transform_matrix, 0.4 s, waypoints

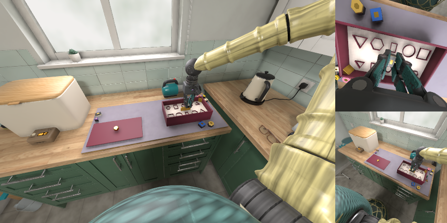R 621 -351 133, 1 0 -100, 21 98 1, 15. Base. Head -20 42. Camera 128 -30 583, 70 -26 -67, -35 -94 0
matrix: -0.978 0.211 0.007 0.621 0.211 0.978 0.004 -0.351 -0.006 0.005 -1.000 0.133; gripper: 0.015
base: 0.000 0.000 0.000
head: -0.354 0.736

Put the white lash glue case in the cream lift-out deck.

matrix: -0.990 0.139 0.003 0.603 0.139 0.990 -0.003 -0.345 -0.003 -0.002 -1.000 0.133; gripper: 0.009
